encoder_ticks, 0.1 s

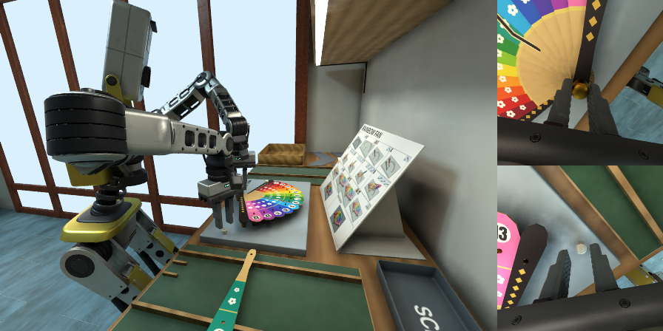R joints 119 58 -122 127 -83 76 -68, 350 -227 881, 0 0 -100, -76 -65 0, 25. L joints 127 -1 -129 94 131 -56 156, 401 -21 897, 0 0 -100, -100 6 0, 19. Torso joints 332. Base. Camera 389 -778 1186, 6 96 -27, 100 -7 -4
3400,2713,655,3488,1109,2908,1279,25,3489,2041,582,3122,3544,1406,3818,19,332,0,0,2048

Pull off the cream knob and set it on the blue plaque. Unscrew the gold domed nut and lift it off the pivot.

3400,2713,655,3488,1110,2908,1279,25,3482,2047,591,3122,3531,1399,3760,14,332,0,0,2048
